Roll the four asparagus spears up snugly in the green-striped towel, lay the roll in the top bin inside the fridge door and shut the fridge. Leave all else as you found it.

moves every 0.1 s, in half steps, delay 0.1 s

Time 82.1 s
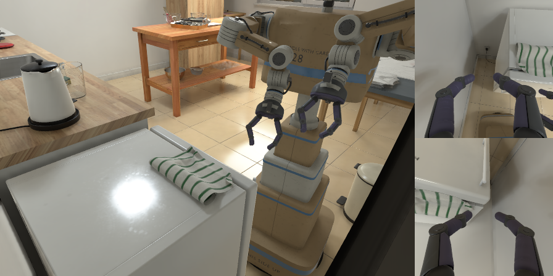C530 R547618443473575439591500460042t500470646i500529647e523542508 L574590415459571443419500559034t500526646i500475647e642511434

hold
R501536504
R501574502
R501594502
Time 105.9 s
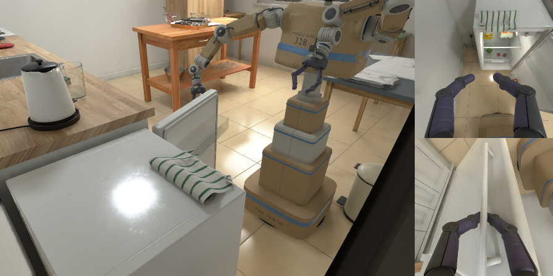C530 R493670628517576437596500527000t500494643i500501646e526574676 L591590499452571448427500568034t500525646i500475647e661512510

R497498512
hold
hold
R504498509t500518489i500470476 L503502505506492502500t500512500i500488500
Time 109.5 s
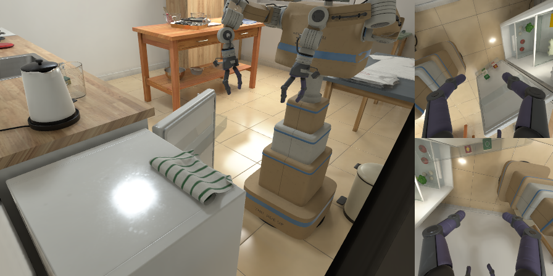C530 R534611552521597485560500580071t500456646i500543647e535530616 L587606511484599495416484447069t500543646i500457647e650524511

L498508508514480502500
L500508508516480503500
L502508509516480503500
L500506506516480503500
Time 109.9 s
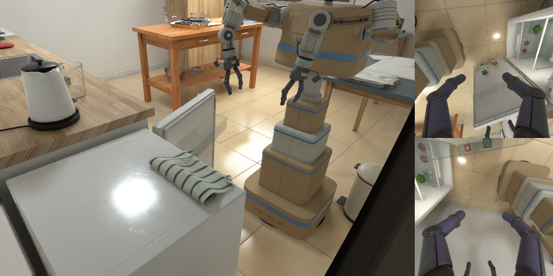C530 R534612552521597485559500581071t500456646i500543647e535531616 L586609513482598504426489434069t500543646i500457647e651528509

L500508506516480501500
L502508509516480501500
L502506509514482502500
L502504507508488502500
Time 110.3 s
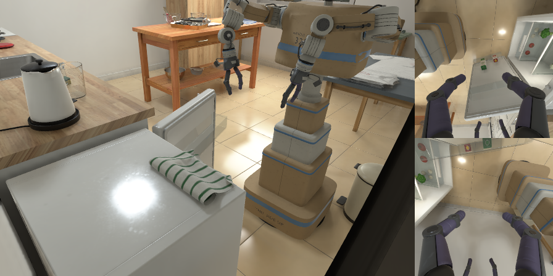C530 R534612552521597485559500581071t500456646i500543647e535531616 L585611514480597513436497423069t500543646i500457647e653532507

L501500502
hold
hold
hold
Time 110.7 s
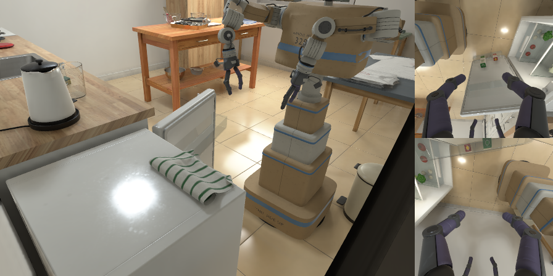C530 R534612552521597485559500581071t500456646i500543647e535531616 L585612515479597515441500419069t500543646i500457647e654533506

hold
L506496502
R505498504
hold
hold
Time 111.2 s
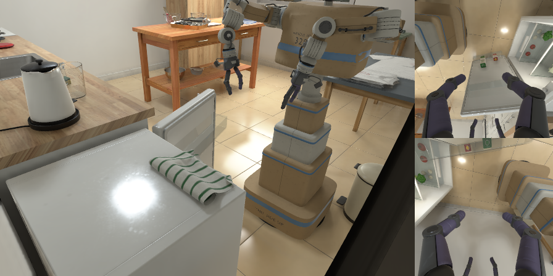C530 R534612552521597485559500581071t500456646i500543647e535531616 L585611514479597515441499420069t500543646i500457647e654533505

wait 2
B503501500
B506502499
B509503498
B512504498
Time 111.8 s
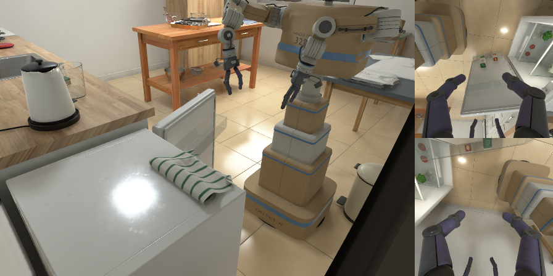C530 R534611552521597485559500580071t500456646i500543647e534531615 L585611514479597515441499420069t500543646i500457647e653533504

L504498501 B515505498
B518506497
B521507496
B523508496
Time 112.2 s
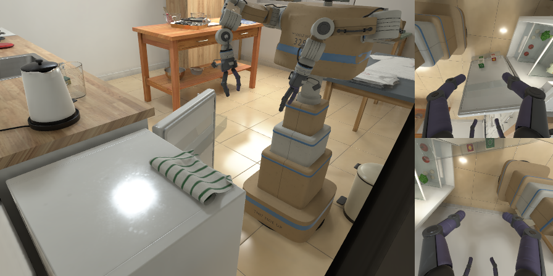C530 R530612546521597485560500580071t500456646i500543647e532531609 L582612508479597515440499420069t500543646i500457647e650533498

B526509496
B529510496
B531511495
B533512494
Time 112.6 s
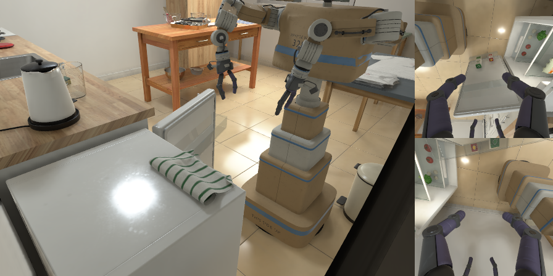C530 R525611537521597484561500579071t500456646i500543647e527531600 L576611498479597515439499421069t500543646i500457647e644533488

B535512494
B537513494
B538513494
B540513494
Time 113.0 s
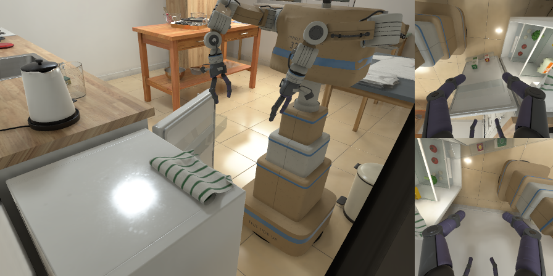C530 R517612525521597484562500578071t500456646i500543647e521531588 L567612485479597516438500422069t500543646i500457647e635533473

B540514493
B542515493
B543515493
B544514493
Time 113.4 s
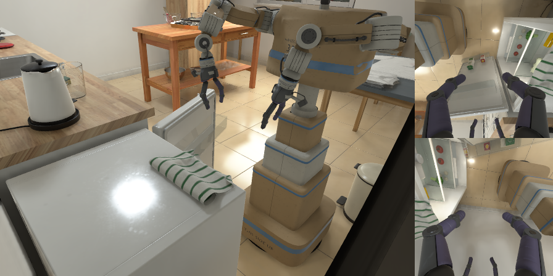C530 R508612511520597484564500577071t500456646i500543647e513531574 L557611470480597516436499423069t500543646i500457647e625533456

B544514493
B544515493
B543515493
B543515493
